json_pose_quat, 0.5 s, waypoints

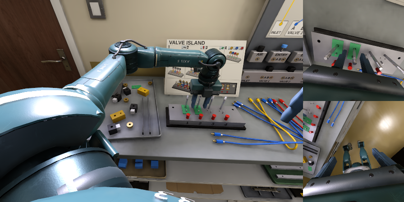R 349 -51 1206, 0 0 -100, 0 -100 0, 110. L 540 220 973, 0 0 -100, 67 -74 0, 42. Base. Head 46 40. Camera 89 61 1354, 54 55 -64, 72 -70 0
{"right": {"position": [0.349, -0.051, 1.206], "rotation": [0.001, -1.000, 0.000, 0.000], "gripper": 0.110}, "left": {"position": [0.540, 0.220, 0.973], "rotation": [0.001, -0.932, -0.362, -0.002], "gripper": 0.042}, "base": [0.000, 0.000, 0.000], "head": [0.799, 0.696]}

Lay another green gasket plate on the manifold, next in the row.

{"left": {"position": [0.538, 0.240, 1.053], "rotation": [0.000, -0.915, -0.404, -0.004], "gripper": 0.048}, "head": [0.797, 0.696]}
